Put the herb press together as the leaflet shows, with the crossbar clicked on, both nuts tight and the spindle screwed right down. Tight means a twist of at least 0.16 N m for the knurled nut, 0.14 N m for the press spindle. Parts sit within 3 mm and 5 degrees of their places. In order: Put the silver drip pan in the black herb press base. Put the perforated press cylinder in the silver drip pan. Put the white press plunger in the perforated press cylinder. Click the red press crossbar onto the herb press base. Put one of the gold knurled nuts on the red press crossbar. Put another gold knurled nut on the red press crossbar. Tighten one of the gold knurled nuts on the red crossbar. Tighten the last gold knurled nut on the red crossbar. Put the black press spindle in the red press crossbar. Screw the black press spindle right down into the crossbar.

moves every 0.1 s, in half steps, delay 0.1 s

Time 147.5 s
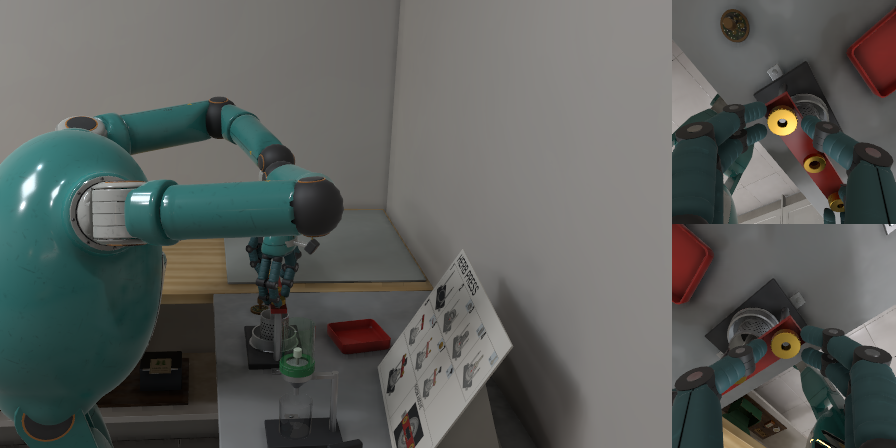C519 R483678656500600500460500408031t500475645i512523647m488524647e498609585 L478677692500600500593500464031t500525645i512476647m488477647e442612757

R500498500500496500500 L500500503500398500500
R500500500 L498500501500398500500
L500500500502398499500
L500500500502398499500e499486498
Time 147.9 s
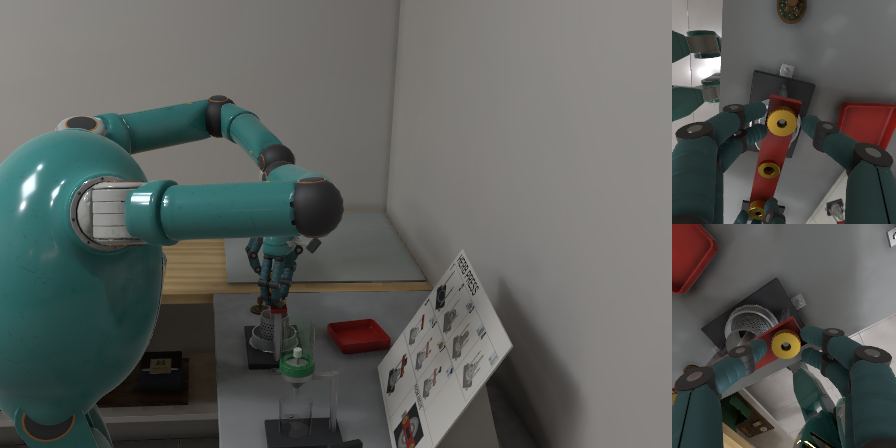C519 R483678656500600500464500407031t500475645i512523647m488524647e498609585 L478677692500600500592500540031t500525645i512476647m488477647e442611757

L498498501500398500500
L498498501500406500500
L498502501500442500500
L500500500500480500500
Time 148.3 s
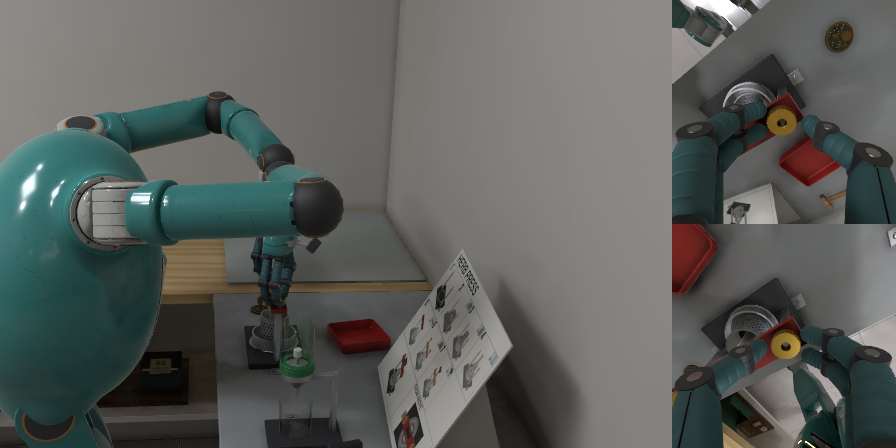C519 R483678656500600500464500407031t500475645i512523647m488524647e498609585 L478677693500600500542500591031t500525645i512476647m488477647e442609757

hold
hold
R500500500500502500500t500504500i500496500m500496500
R500500500500504500500t500510500i500495500m500490500
R500500500500506500500t500507500i500495500m500490500
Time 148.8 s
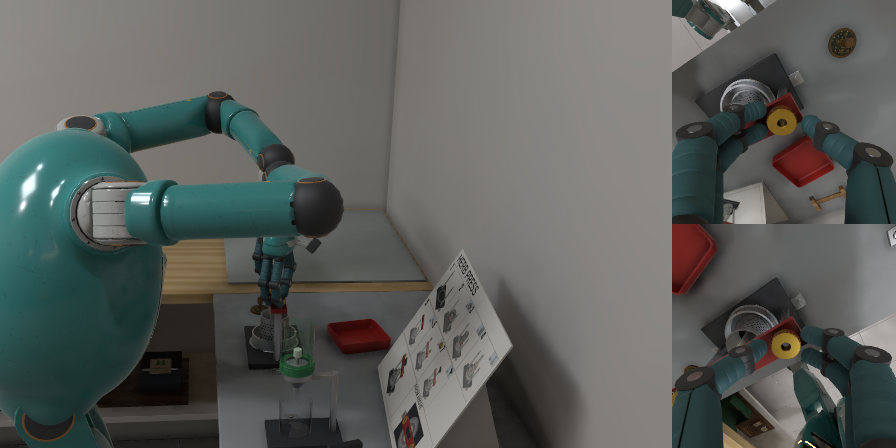C519 R483678656500600500463500407028t500477645i512522647m488522647e498609585 L478677693500600500541500591031t500525645i512476647m488477647e442609757

R500500500500506500500i500495500m500495500
R500500500500504500500t500499500i500495500m500500499
R501500502500512500500t500505498i500497499m500495498
R501500502500548500500t500515494i500491496m500488495e500492500
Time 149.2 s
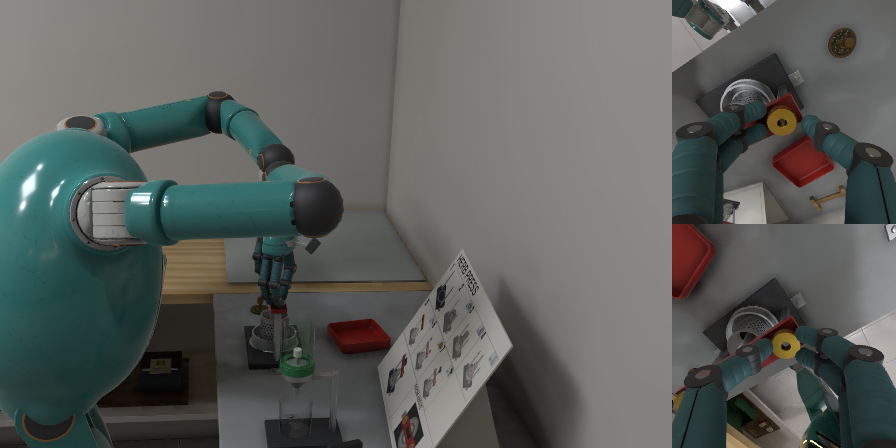C519 R483678656500600500459500409021t500481646i512518647m488518647e499609585 L478677693500600500541500591031t500525645i512476647m488477647e442609757

R502500499500584500500t500520492i500487495m500484495
R502500499500600500500i500487495m500484494
R502500499501604502500t500517493
R500500497501604502500e498492497
